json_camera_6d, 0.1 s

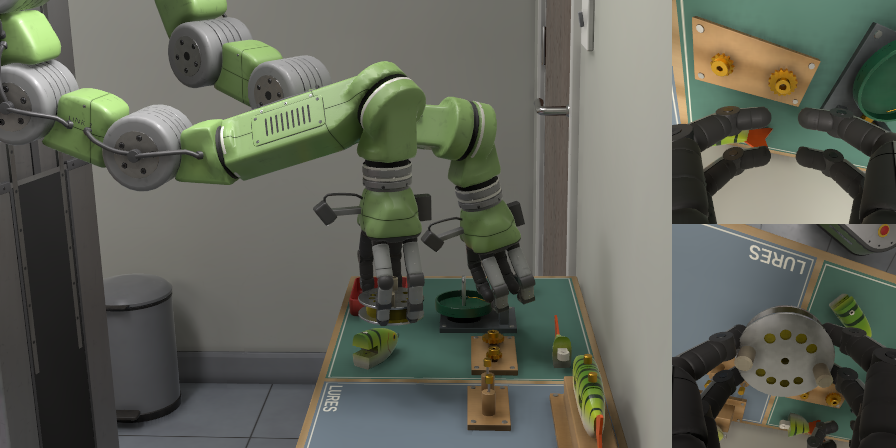R 68 98 1368, 4 96 27, -19 -26 95, 58, tips 19 -37 146, 18 37 146, -18 39 146, -18 -37 146. L 234 108 1500, 28 91 31, -18 -27 95, 19, tips 19 18 130, 18 -18 130, -18 -18 130, -18 18 130. Base. Camera 1359, -4 -96 -27
{"right": {"position": [0.068, 0.098, 1.368], "rotation": [-0.982, 0.086, -0.171, -0.187, -0.257, 0.948], "gripper": 0.058, "thumb": [0.019, -0.037, 0.146], "index": [0.018, 0.037, 0.146], "middle": [-0.018, 0.039, 0.146], "ring": [-0.018, -0.037, 0.146]}, "left": {"position": [0.234, 0.108, 1.500], "rotation": [-0.943, 0.319, -0.091, -0.181, -0.267, 0.946], "gripper": 0.019, "thumb": [0.019, 0.018, 0.130], "index": [0.018, -0.018, 0.130], "middle": [-0.018, -0.018, 0.130], "ring": [-0.018, 0.018, 0.130]}, "base": [0.000, 0.000, 0.000]}

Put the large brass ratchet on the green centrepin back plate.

{"right": {"position": [0.067, 0.097, 1.368], "rotation": [-0.982, 0.085, -0.171, -0.187, -0.256, 0.948], "gripper": 0.043, "thumb": [0.018, -0.025, 0.145], "index": [0.019, 0.020, 0.143], "middle": [-0.017, 0.019, 0.142], "ring": [-0.017, -0.020, 0.143]}, "left": {"position": [0.237, 0.119, 1.502], "rotation": [-0.941, 0.325, -0.091, -0.182, -0.262, 0.948], "gripper": 0.020, "thumb": [0.019, 0.018, 0.130], "index": [0.018, -0.018, 0.130], "middle": [-0.018, -0.018, 0.130], "ring": [-0.018, 0.018, 0.130]}, "base": [0.000, 0.000, 0.000]}
